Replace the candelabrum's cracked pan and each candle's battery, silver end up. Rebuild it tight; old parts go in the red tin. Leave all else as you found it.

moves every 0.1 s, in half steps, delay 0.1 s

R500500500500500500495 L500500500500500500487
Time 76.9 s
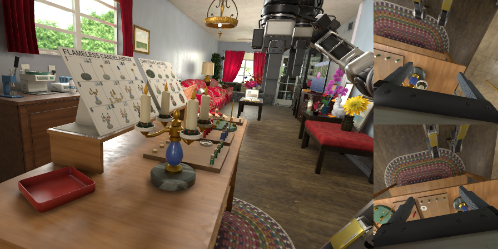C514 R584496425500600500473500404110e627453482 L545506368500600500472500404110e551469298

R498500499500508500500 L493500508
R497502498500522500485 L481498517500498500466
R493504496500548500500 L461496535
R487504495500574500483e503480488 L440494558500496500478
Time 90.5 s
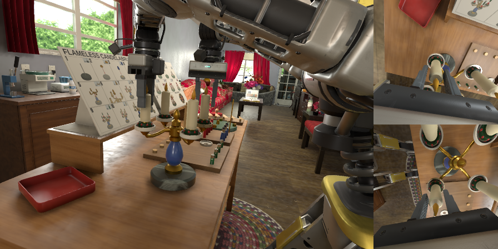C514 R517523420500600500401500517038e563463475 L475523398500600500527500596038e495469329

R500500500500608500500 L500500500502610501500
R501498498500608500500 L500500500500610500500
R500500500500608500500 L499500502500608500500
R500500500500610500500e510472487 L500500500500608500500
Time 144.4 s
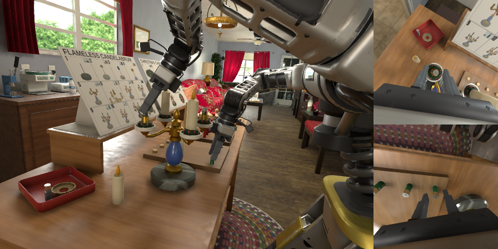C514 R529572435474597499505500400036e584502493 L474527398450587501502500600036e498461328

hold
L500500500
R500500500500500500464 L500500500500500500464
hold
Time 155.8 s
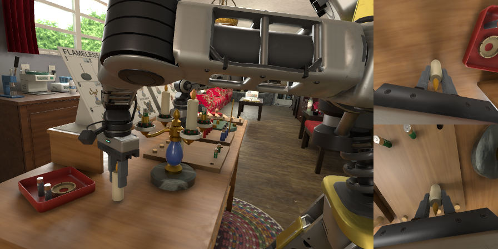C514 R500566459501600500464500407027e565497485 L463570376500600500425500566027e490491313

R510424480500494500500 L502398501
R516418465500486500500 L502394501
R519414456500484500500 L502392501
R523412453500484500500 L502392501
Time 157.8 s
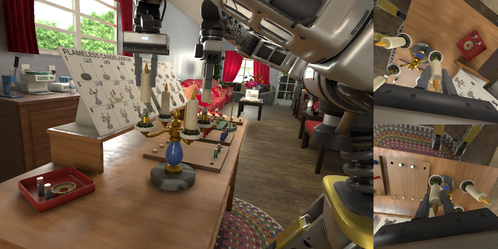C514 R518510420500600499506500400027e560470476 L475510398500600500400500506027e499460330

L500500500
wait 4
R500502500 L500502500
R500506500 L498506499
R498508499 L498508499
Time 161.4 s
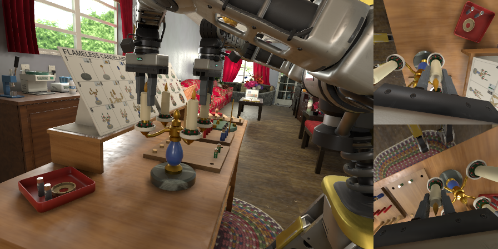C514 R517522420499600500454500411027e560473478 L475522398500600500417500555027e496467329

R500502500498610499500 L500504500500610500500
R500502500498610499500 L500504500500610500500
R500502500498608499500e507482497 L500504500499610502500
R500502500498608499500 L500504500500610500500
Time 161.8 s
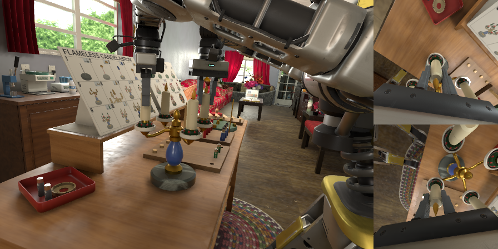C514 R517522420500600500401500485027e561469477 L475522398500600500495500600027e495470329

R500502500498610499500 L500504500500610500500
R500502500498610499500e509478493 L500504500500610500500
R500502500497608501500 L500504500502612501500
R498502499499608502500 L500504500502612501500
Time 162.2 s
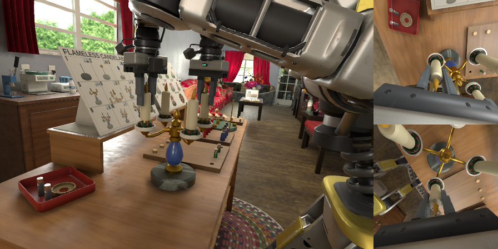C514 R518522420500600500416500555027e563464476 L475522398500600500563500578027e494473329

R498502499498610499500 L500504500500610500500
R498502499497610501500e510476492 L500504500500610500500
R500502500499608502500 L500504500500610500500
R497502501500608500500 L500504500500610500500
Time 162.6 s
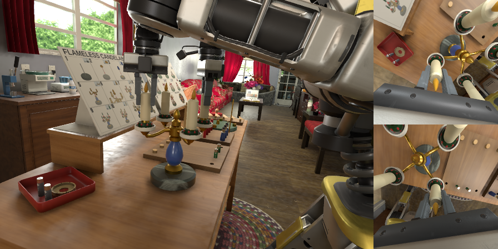C514 R518522420500600500484500599027e564459474 L475522398500600500600500506027e493475329

R497502501500608500500 L500504500500610500500e498504499
R499502502499610502500 L500504500500610500500
R499502502499610502500e511470486 L500504500500610500500
R499502502500608500500 L500504500500610500500
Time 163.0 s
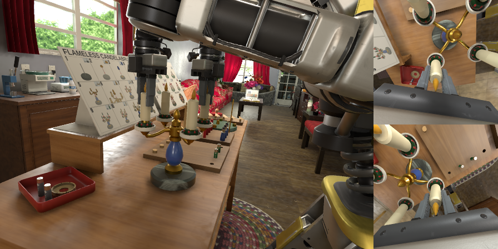C514 R518522419500600500570500571027e566454471 L475522398500600500564500423027e493477329

R499502502500608500500 L500504500500610500500
R499502502500608500500 L500504500500610500500
R499502502500602500500 L500504500500604500500
R499502502500564500500 L500504500500564500500
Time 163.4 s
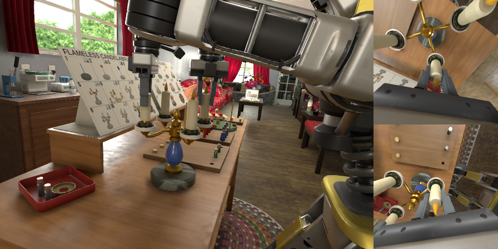C514 R517523419500600500600500497027e568448467 L475523398500600500487500401027e492478329

L500504500500522500500
hold
hold
L500500500
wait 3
R499502502500500500511 L500500500500500500511
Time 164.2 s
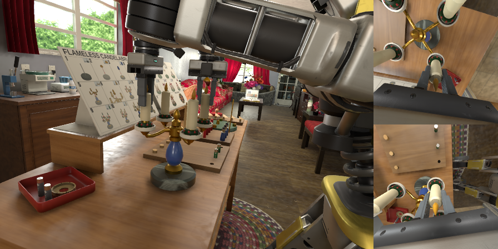C514 R517523419500600500598500478027e568446466 L475523398500600500469500405027e492479329

hold
hold
hold
R500500500500496500500 L500500500500498500500
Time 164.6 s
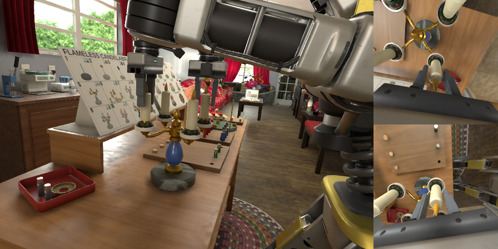C514 R517523420500600500598500478038e568446466 L475523398500600500469500405038e492479329

R500500500500462500500 L500502500500464500500
R500500500500418500500 L500504500500420500500
R500500500499396502500 L500502500500396500500
R500500500499392502500 L500500500501392498500
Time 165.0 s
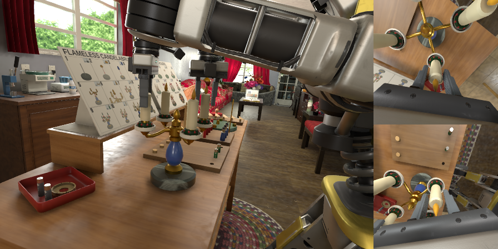C514 R517523420500600500598500519038e567449468 L475523398500600500508500400038e492479329

R500500500502390501500 L500500500500392500500
R500500500502390501500e493522512 L500500500500390500500
R500500500500392500500 L500500500500390500500
R500500500500392500500 L500500500500392500500
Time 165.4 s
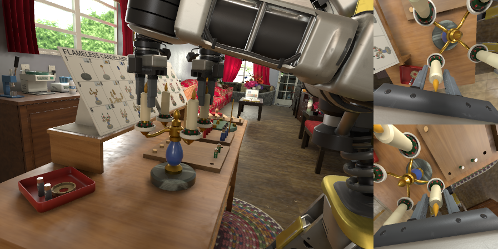C514 R517523420500600500552500586038e566455472 L475523398500600500580500439038e492478329

R500500500500392500500 L500500500500392500500
R500500500500392500500e493520508 L500500500500390500500e504486498
R501500498500392500500 L500500500500390500500
R500500500500392500500 L500500500500392500500
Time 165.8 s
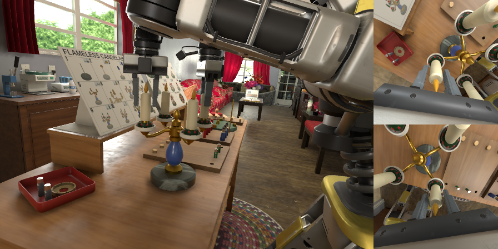C514 R517523420500600500482500598038e564460474 L475523398500600500600500508038e493476329

R500502500500390500500 L500500500500392500500
R500502500500390500500e496518507 L500500500500392500500
R500500500500392500500 L500500500500392500500
R500500500500392500500 L500500500500390500500
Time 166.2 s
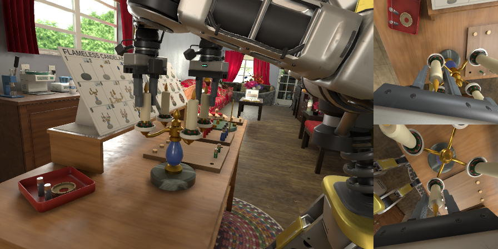C514 R517523420500600500415500553038e562465476 L475523398500600500562500579038e493474329

R500500500500392500500 L500500500500390500500
R500500500500392500500e495514504 L500500500500392500500
R500500500500392500500 L500500500500392500500
R500500500499390502500 L502500501500392500500e506482501
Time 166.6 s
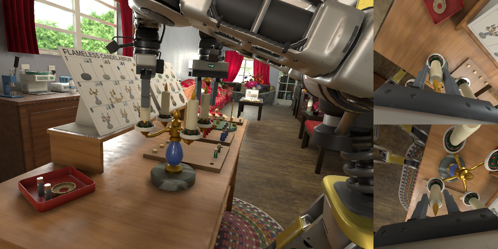C514 R517523420500600500407500463038e561470477 L475523398500600500473500596038e494471328

R500502500500390500500 L500500500500392500500
R500500500502392501500 L500500500500392500500
R500500500500392500500e496512500 L500500500500390500500
R500500500500394500500 L500500500500394500500
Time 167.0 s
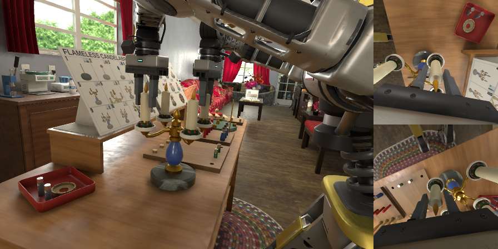C514 R517523420500600500465500406038e560474478 L475523398500600500411500545038e495468329

R500500500500428500500 L500500500500428500500
R500502500500472500500 L500500500501472498500
R500500500
R500500500500500500462 L500500500500500500462
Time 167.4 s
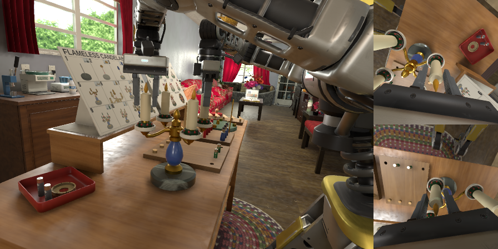C514 R517523420500600499507499400038e559476478 L475523398500600500400500504038e496466329

hold
R500500500 L500500500
hold
R500500500500504500500 L500500500500504500500
R500500500500538500500 L500500500500538500500
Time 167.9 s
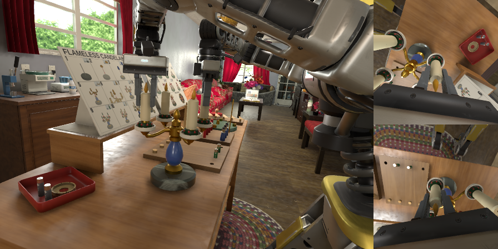C514 R517523420500600500507500400027e559476478 L475523398500600500400500504027e496466329

R500500500500582500500 L500500500500582500500
R500500500500604500500e505480499 L500500500500604500500
R500500500500608500500 L500500500499608502500
R500500500500608500500 L500500500500608500500
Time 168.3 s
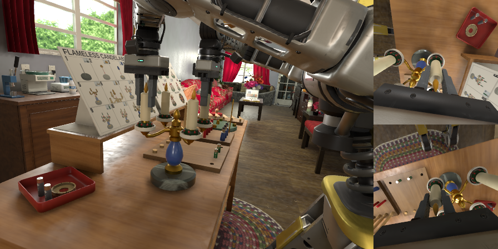C514 R517523420500600500466500406027e560474478 L475523398500600500410500544027e495468329

R500500500500608500500e507480497 L500500500500608500500
R500500500500608500500 L500500500499608502500
R500500500500608500500 L500500500500608500500
R500500500498610499500e508480495 L500500500500610500500
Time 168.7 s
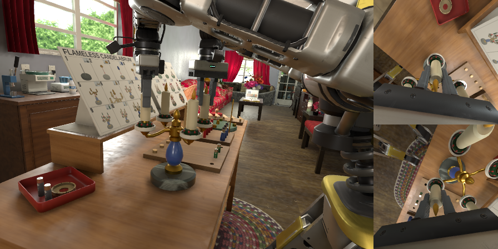C514 R517523420500600500404500471027e561470477 L475523398500600500481500598027e494471329

R500500500498610499500 L500500500502610501500e498504499
R500500500500608500500 L500500500502608501500
R500500500500608500500 L500500500502608501500
R500500500498610499500 L500500500500610500500
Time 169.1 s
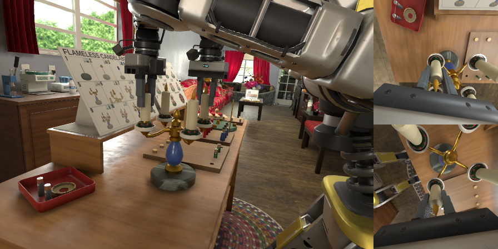C514 R517523420500600500414500551027e562465476 L475523398500600500560500580027e493473329

R500500500499610502500e509478493 L500500500502610501500
R500500500500608500500 L500500500502608501500
R500500500497608501500 L500500500500608500500
R500500500499608502500e511474490 L500500500500608500500
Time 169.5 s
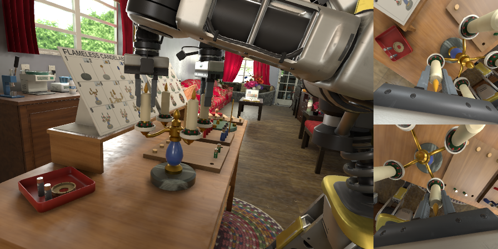C514 R517523420500600500480500598027e564461474 L475523398500600500600500509027e493476329

R500500500500608500500 L500500500500608500500
R500500500500610500500 L500500500500610500500
R500500500499610502500 L500500500500610500500
R500500500499608502500e509470485 L500500500500608500500
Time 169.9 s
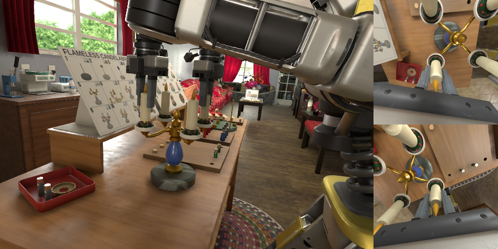C514 R517523420500600500559500581027e565456472 L475523398500600500574500433027e492478329

R500500500500608500500 L500500500500608500500
R500500500500608500500 L500500500500610500500
R500500500499606502500 L500500500500606500500
R500500500500572500500 L500500500500570500500
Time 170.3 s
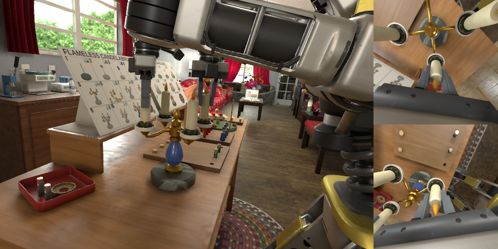C514 R517523420500600500599500511027e567449468 L475523398500600500500500400027e492480329

R500500500500528500500 L500500500500528500500
hold
hold
R500500500500500500511 L500498500500500500511
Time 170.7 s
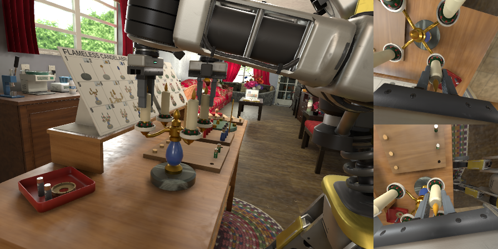C514 R517523420500600500598500478027e568447467 L475523398500600500468500405027e492480329

hold
hold
hold
hold
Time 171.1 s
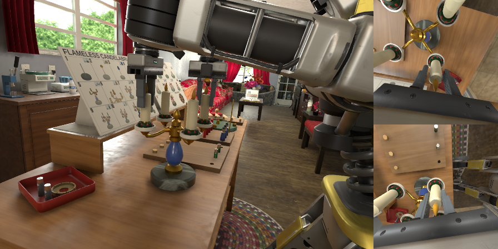C514 R517523420500600500598500478027e568447467 L475523398500600500468500405038e492480329

hold
R500500500499496502500 L500502500500496500500
R500500500500462500500 L500502500500462500500
R500500500500418500500 L500500500500420500500
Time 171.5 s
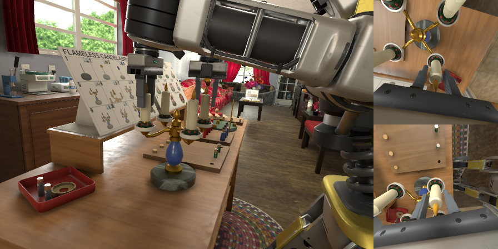C514 R517523420500600500598500480038e568447467 L475523398500600500469500405038e492480329

R499500502500396500500e495524516 L500500500500396500500e503488499
R500500500500392500500 L500500500500392500500
R500498500502392501500 L500498500501392498500
R500500500502392501500 L499498502501390498500
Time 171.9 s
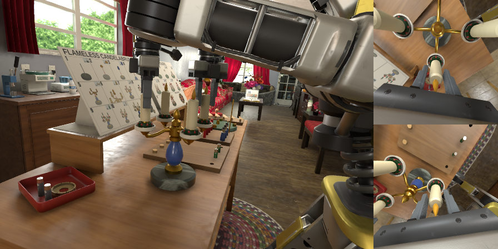C514 R518523420500600500587500549038e566453470 L475523398500600500539500408038e492478329

R500502500500392500500 L500500500500390500500
R500500500500392500500e493522512 L500502500500392500500
R500500500500392500500 L500502500500392500500
R500500500500390500500 L500500500500392500500
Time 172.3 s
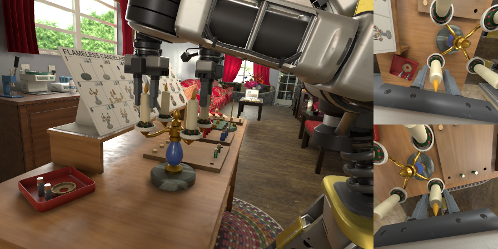C514 R517523420500600500523500597038e565458473 L475523398500600500594500467038e492477329

R499500502500390500500e495522509 L500500500500392500500
R500500500500392500500 L500498500500390500500
R500500500500392500500 L500498500500390500500e504482500
R500500500500392500500 L500500500500392500500
